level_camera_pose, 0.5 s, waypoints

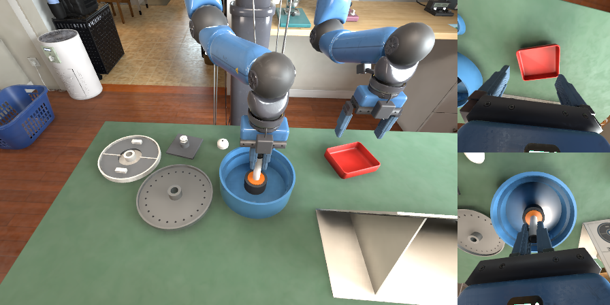R 74 418 357, 0 100 0, 100 0 -5, 17. L 346 403 451, 0 100 0, 100 0 -5, 94. Base. Camera 524, 0 73 68, 100 -1 0
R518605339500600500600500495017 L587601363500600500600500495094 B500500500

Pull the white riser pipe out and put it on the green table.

R519603339500600500600500495000 L585601363499600498600500491094
